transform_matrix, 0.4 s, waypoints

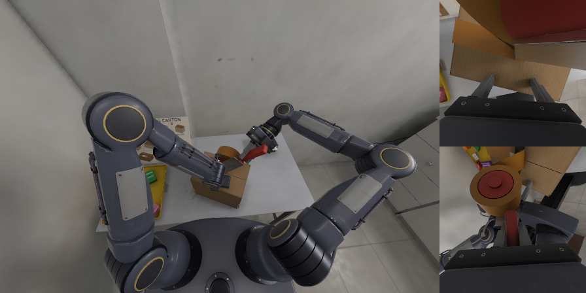R 359 -117 381, -53 66 -53, -31 -73 -60, 22. L 333 -7 207, 26 -6 -97, -22 -98 0, 80. Base. Camera 47 -4 867, 61 -2 -79, -4 -100 0
right matrix: 0.791 -0.312 -0.526 0.359 0.151 -0.733 0.663 -0.117 -0.592 -0.604 -0.533 0.381; gripper: 0.022
left matrix: 0.942 -0.220 0.255 0.333 -0.212 -0.976 -0.056 -0.007 0.262 -0.001 -0.965 0.207; gripper: 0.080
base: 0.000 0.000 0.000

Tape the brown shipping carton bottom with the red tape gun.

right matrix: 0.806 -0.293 -0.514 0.331 0.184 -0.700 0.689 -0.186 -0.562 -0.651 -0.511 0.369; gripper: 0.000
left matrix: 0.943 -0.219 0.251 0.333 -0.212 -0.976 -0.058 -0.007 0.258 0.001 -0.966 0.202
